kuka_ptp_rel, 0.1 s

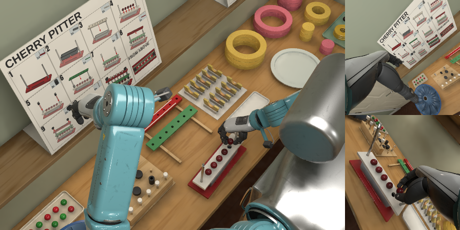R joints 26 54 -66 134 9 -64 55, 334 -151 95, 6 3 -100, 91 40 7, 15, tips 14 31 124, 24 61 125, 6 62 125. L joints 125 54 -61 99 91 -115 44, 389 299 617, 0 0 -100, -100 0 0, 96, tips 15 12 123, 21 -106 124, 4 -106 125. Torso joints 440. Base. Camera -44 588 1383, 38 -44 -82, -76 -65 0

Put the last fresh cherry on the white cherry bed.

R: PTP_REL {A1 -0.66, A2 -0.45, A3 -0.19, A4 -0.92, A5 -1.22, A6 0.44, A7 0.27}
R: GRIP(0.2)
